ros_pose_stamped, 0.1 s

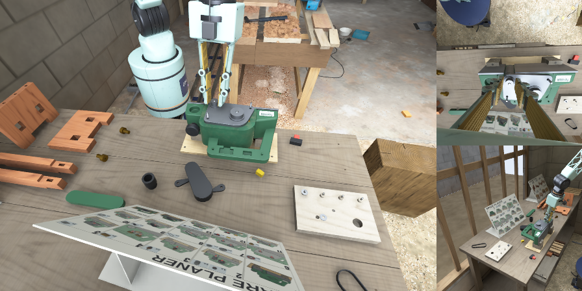R 423 -504 186, -4 -23 -97, 98 -18 0, 33. Camera 535 -1018 582, -13 62 -77, 99 16 -4
pose: {position: {x: 0.4230, y: -0.5039, z: 0.1859}, orientation: {x: 0.762, y: 0.638, z: -0.088, w: 0.074}}
gripper: {position: 0.0335}

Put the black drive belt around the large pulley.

pose: {position: {x: 0.4230, y: -0.5039, z: 0.1949}, orientation: {x: 0.762, y: 0.638, z: -0.085, w: 0.071}}
gripper: {position: 0.0634}
